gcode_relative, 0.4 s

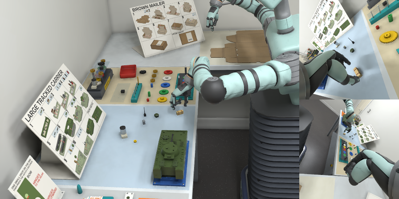R 390 -351 203, 0 0 -100, 53 85 0, 0, tips 18 37 68, 15 40 104, 5 36 62. L 527 142 42, 0 0 -100, -86 -52 0, 27, tips 13 -12 105, 13 -67 105, 5 -37 63. Base. Camera 373 1511 919, 17 -84 -52, -98 -15 -9

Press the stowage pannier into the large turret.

T2 G91 G1 X0.1 Y1.0 Z-6.7 A0.0 B0.0 C0.0 S27.9
